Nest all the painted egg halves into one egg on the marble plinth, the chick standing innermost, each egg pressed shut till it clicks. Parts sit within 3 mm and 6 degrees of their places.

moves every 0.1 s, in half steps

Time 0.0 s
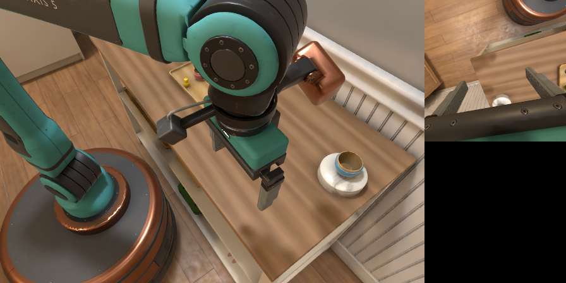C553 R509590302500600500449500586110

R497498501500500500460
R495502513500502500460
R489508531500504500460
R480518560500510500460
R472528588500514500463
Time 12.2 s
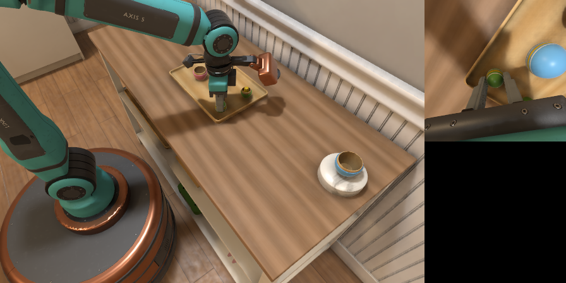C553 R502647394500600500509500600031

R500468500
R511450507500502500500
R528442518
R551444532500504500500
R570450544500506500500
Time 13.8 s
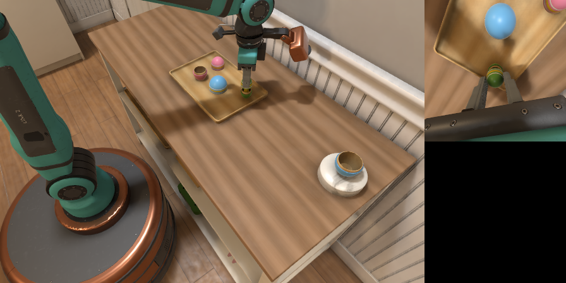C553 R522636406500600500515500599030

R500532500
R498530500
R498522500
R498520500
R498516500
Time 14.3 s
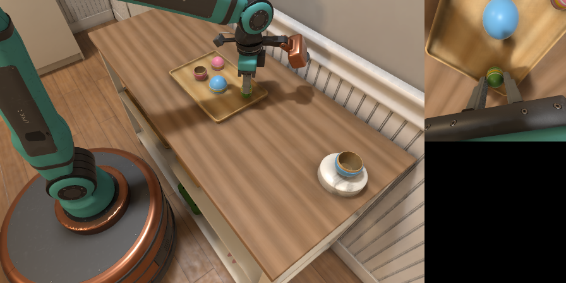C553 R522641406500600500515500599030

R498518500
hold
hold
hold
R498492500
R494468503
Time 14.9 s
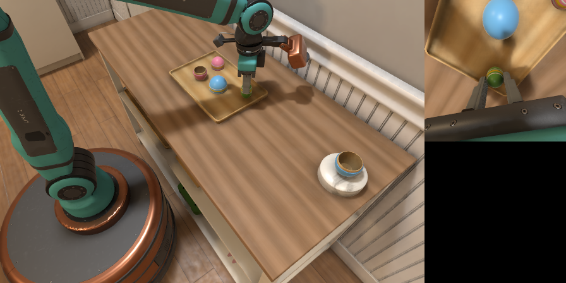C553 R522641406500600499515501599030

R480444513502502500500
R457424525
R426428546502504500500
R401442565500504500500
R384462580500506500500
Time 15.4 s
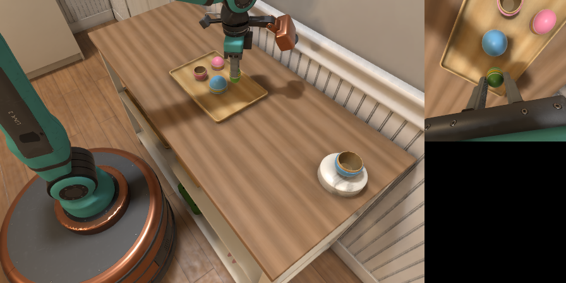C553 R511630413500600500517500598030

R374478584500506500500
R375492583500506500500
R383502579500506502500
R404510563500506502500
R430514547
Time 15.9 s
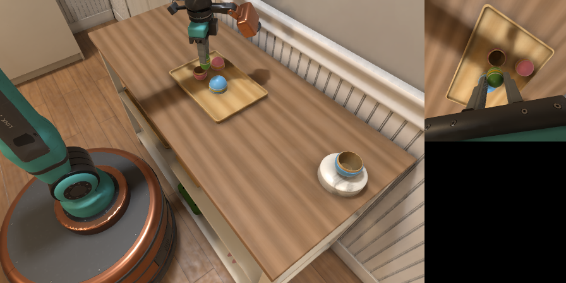C553 R489629428500600499521501598030

R459512527
R480508513502502500500
hold
hold
hold
hold
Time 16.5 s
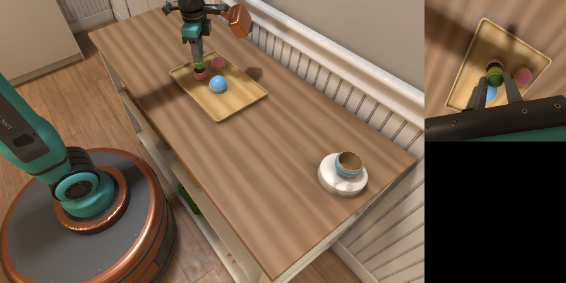C553 R486631431500600500522500597030

hold
hold
R500498498
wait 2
R498514498
R498530498
R498544498
R500546498
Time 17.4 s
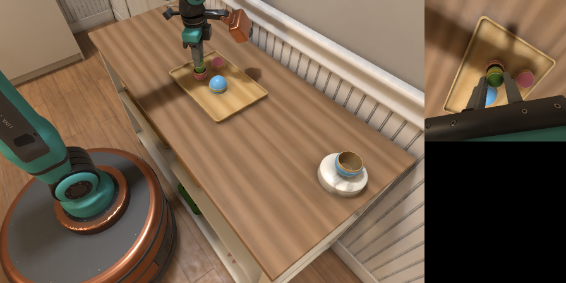C553 R486634431500600500522500597030

R500538498
R500526498
R498514498
R498506498500500500514
hold
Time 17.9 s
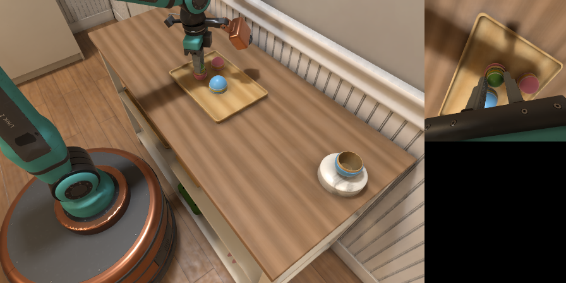C553 R486640431500600500523500597042

hold
hold
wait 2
R498484500
R500470502500500500517
R516456517500502500500
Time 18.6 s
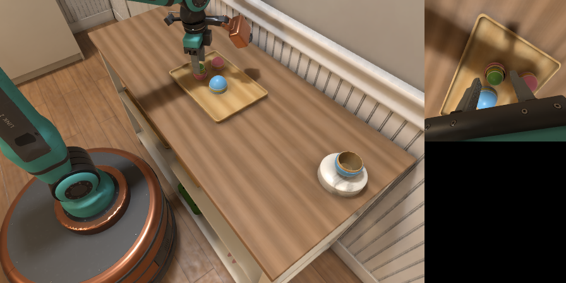C553 R486638431500600500523500597061

R537454535500504500500
R565474559500508500500
R581498573500510500500
R574520566500510500500
R554528550500508500500
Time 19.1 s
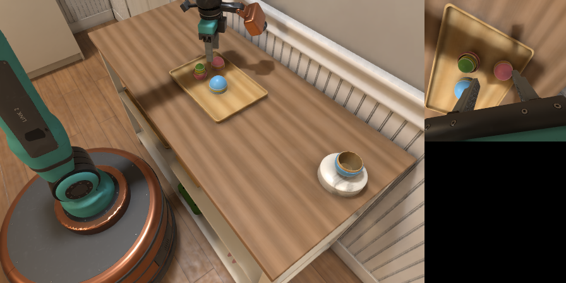C553 R498635442500600500528500596061

R528520525
R512510511
hold
hold
hold
R498512501
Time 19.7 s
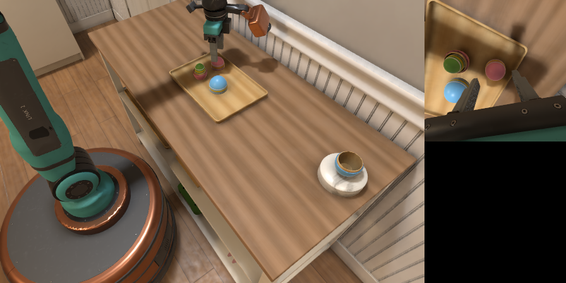C553 R501638444500600500529500596061

R498526501
R498540501
R499544498
R499536498
R499526498
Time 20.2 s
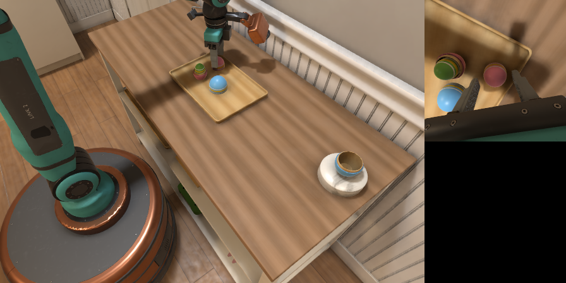C553 R501644444500600500529500596061

R498514499
R498506499
hold
hold
R500498500500500500467
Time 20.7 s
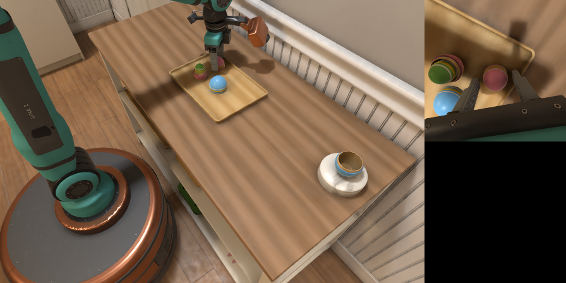C553 R501647444500600500529500596061

hold
hold
hold
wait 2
R498484499
R498466499
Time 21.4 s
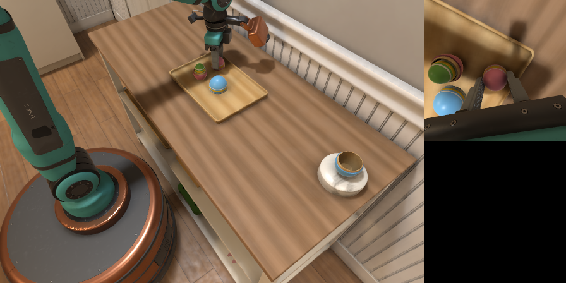C553 R501646445500600500529500596043

R494444493
R488428487
R468424470
R448428453
R433440439
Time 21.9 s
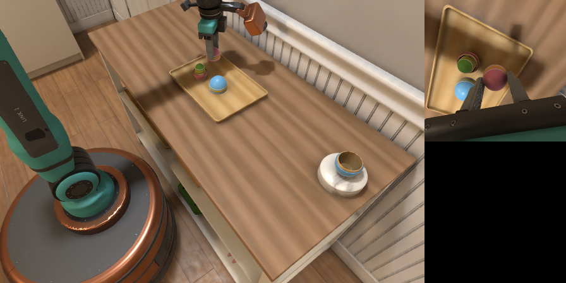C553 R496633440500600500529500596043

R428456434
R439478443
R454494457
R474504475
hold
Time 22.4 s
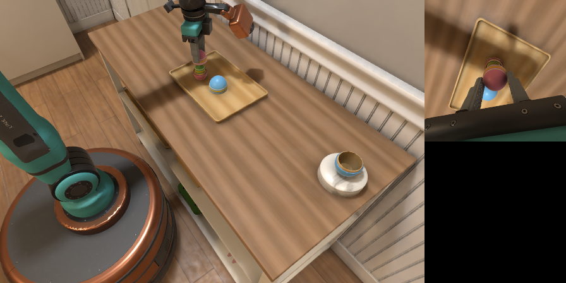C553 R486630431500600500529500596043

hold
R498498499
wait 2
R498510499
R498524499
R498540499
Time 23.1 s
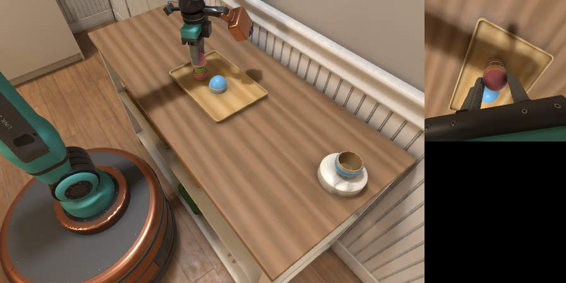C553 R486632431500600500529500596043

R498546501
R498540501
R498532501
R498522499
R499518498
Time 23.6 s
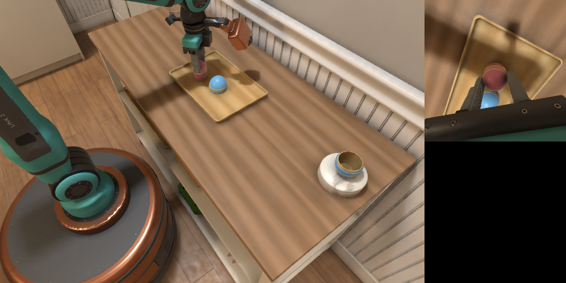C553 R486640431500600500529500596043

R499516498
R499516498
R498516499
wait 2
R498492499
R499468498
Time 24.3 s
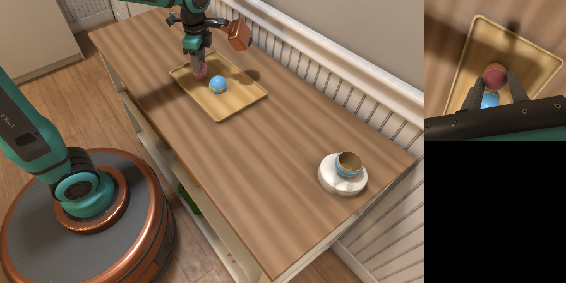C553 R486640431500600500529500596043

R504438493
R511414482
R537420456
R564438428
R586456405
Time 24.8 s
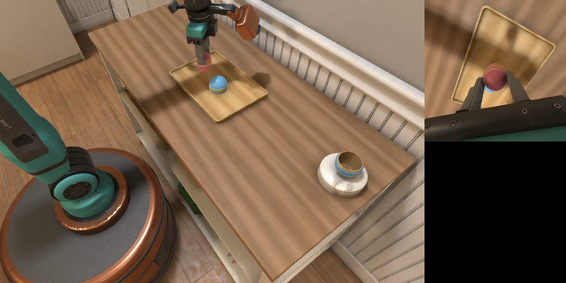C553 R492627424500600500529500596043

R596468394
R598474389
R599478386
R601480386
R601482386
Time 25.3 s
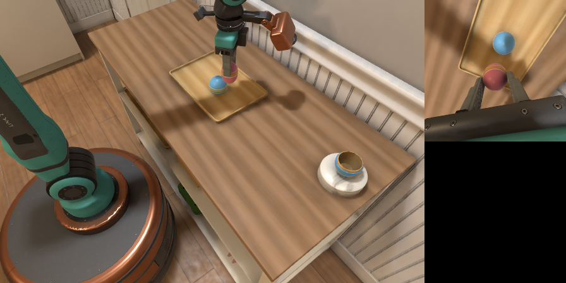C553 R511622403500600500529500596043

R602484388
R602484388
R602486388
R599486386
R599488386
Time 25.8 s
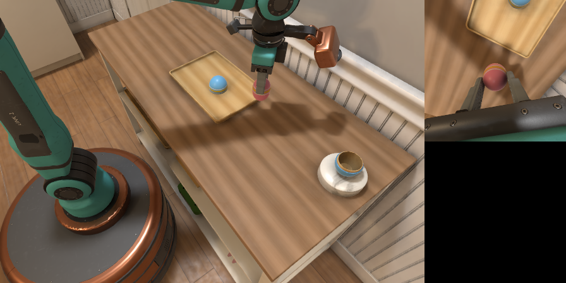C553 R529620384500600500529500596043

R599488386
R600488388
R602490388
R600490388
R600490388
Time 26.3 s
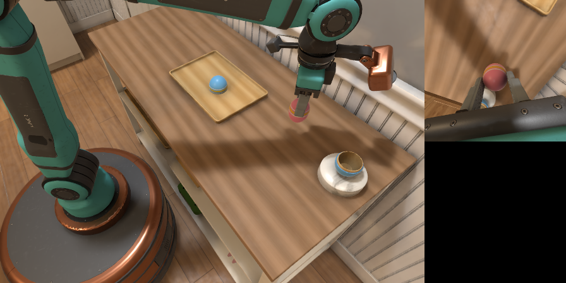C553 R551618360500600500529500596043

R600492388
R598492391
R595496394
R589498400
R573500417
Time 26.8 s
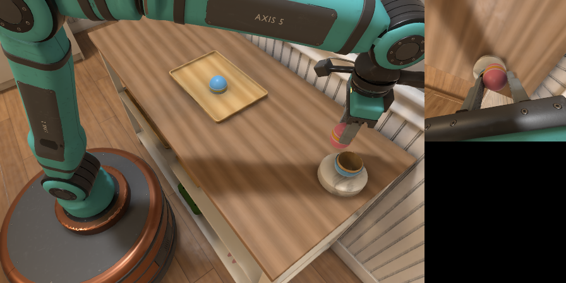C553 R570618339500600500529500596043

R555502439
R531502464
hold
hold
hold
hold
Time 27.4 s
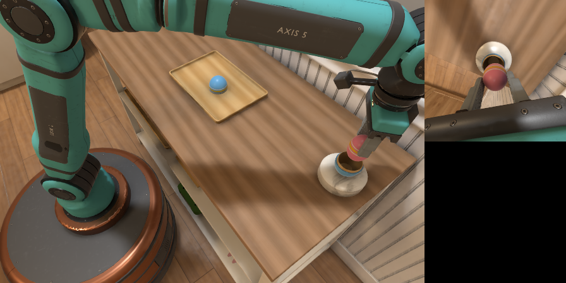C553 R576618333500600500529500596043

R493518498
R488540495
R488558495
R491562497
R494550500
